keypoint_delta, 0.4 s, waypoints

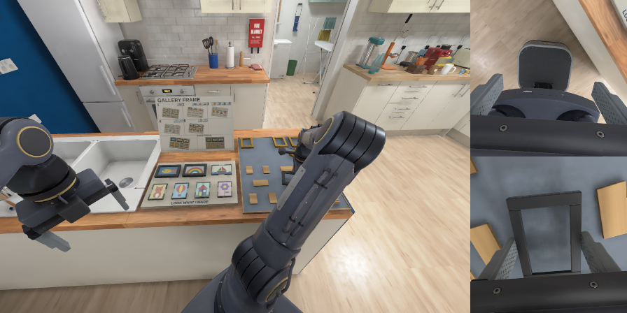R 274 597 511, 0 100 1, 17 -1 99, 76. L -309 364 180, 0 100 0, 64 0 77, 110. Base. Head -50 42. Camera 645, 0 67 74, 100 0 0

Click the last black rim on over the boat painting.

R349458529503502518483497497 L500500500499500500499500500 B500500500 E500500
